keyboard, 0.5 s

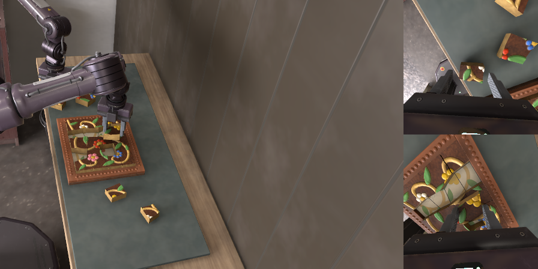R -104 1152 1214, 0 100 -1, 99 0 -16, 49. L -344 1182 1401, 1 100 0, 98 -1 -19, 74. Base. Camera 1245, 12 67 73, 98 -18 0

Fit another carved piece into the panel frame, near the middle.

R> a33 f11 w36 q16 x10
